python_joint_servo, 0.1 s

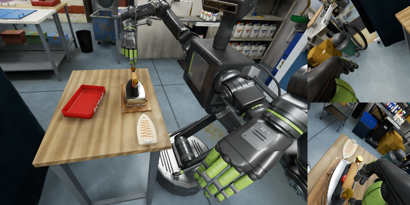R joints 140 51 -125 108 -35 60 134, 395 -150 1051, 0 0 -100, 9 100 0, 36, tips 15 21 124, 24 72 125, 6 72 125, -10 40 66, -22 39 60. L joints -25 77 84 120 87 -115 27, 270 479 1099, 1 0 -100, -97 -26 -1, 96, tips 15 12 123, 21 -106 124, 4 -106 125, -13 -107 122, -28 -104 102. Torso joints 337. Base. Camera 462 596 1406, -20 -73 -65, -98 20 6
right.servo_j([2.438, 0.898, -2.190, 1.882, -0.610, 1.041, 2.335])
right.gripper.move(0.036)
right.move_thumb(0.015, 0.021, 0.124)
right.move_index(0.024, 0.072, 0.125)
right.move_middle(0.006, 0.072, 0.125)
right.move_ring(-0.010, 0.040, 0.066)
right.move_little(-0.022, 0.039, 0.060)
left.servo_j([-0.433, 1.342, 1.472, 2.096, 1.511, -2.006, 0.466])
left.gripper.move(0.096)
left.move_thumb(0.015, 0.012, 0.123)
left.move_index(0.021, -0.106, 0.124)
left.move_middle(0.004, -0.106, 0.125)
left.move_ring(-0.013, -0.107, 0.122)
left.move_little(-0.028, -0.104, 0.102)
torso.move(0.337)
base.move(0.000, 0.000, 0.000)

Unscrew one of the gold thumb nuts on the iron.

right.servo_j([2.429, 0.904, -2.195, 1.890, -0.618, 1.032, 2.329])
right.move_middle(0.006, 0.073, 0.125)
right.move_ring(-0.010, 0.041, 0.066)
right.move_little(-0.021, 0.039, 0.059)
